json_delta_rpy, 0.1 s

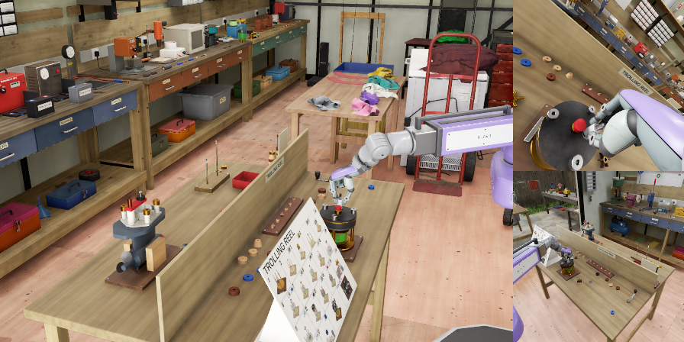R 613 270 161, -1 -1 -100, 98 -19 0, 8, tips 14 34 122, 24 56 122, 6 57 123, -8 29 64, -17 31 57. Base. Camera 296 1930 907, 32 -88 -36, -94 -34 0

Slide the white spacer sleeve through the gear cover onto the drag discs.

{"arm": {"grip": 0.00, "thumb": {"thumb_x": 0.9, "thumb_y": -0.6, "thumb_z": 0.2}}}
